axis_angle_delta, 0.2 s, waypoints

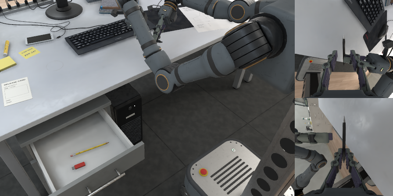R 574 119 341, -35 76 -55, 25 -49 -84, 8. L 592 180 377, 24 -45 -86, 50 -71 50, 40. Camera -239 753 974, 58 -42 -70, -59 -81 0

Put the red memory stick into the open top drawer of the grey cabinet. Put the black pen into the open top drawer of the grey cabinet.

right position: 0.0 0.0 0.0; rotation: -0.44 0.16 -0.88 0.9; gripper: 0.0
left position: 0.6 -1.0 -2.0
